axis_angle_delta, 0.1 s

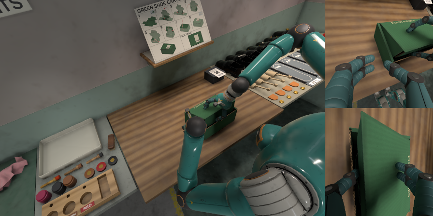R 462 -8 138, 37 28 -89, 92 2 39, 75, tips 0 -49 145, 12 42 147, -12 45 146. L 417 160 185, 50 -36 -79, -35 -92 19, 18, tips 0 18 145, 12 -17 147, -12 -17 146. Base. Camera 26 475 824, 66 -29 -70, -52 -85 -14

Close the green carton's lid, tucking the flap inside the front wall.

right position: 0.1 -0.3 -0.4; rotation: -0.31 0.95 0.00 1.6; gripper: 6.0; thumb: 0.0 0.5 0.0; index: 0.0 -0.2 0.0; middle: 0.0 -0.5 0.1
left position: 0.1 0.0 0.0; gripper: 1.8; thumb: 0.0 0.0 0.0; index: 0.0 0.0 0.0; middle: 0.0 0.0 0.0
